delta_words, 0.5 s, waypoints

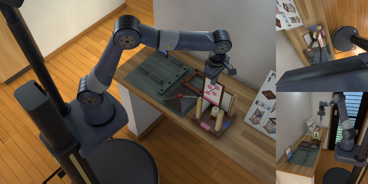R 222 935 782, -1 100 1, -69 0 -72, 3. Base. Camera 1298, -8 78 63, 99 11 0

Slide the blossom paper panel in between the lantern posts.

R right 1 down 16 close 3 B500500500
